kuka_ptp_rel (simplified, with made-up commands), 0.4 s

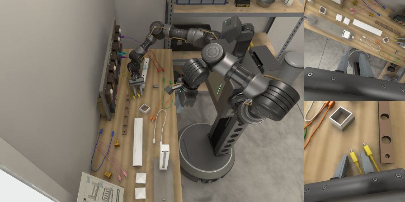R joints 81 43 -119 79 -30 32 -140, 544 -258 797, -4 64 -77, 100 7 0, 33. L joints 166 28 -123 109 -77 52 -21, 414 250 1334, 20 0 -98, 0 -100 0, 26. Torso joints 737. Base. Camera 605 750 2101, -9 -58 -81, -99 16 0

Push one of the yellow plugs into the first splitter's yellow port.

R: GRIP(0.0)
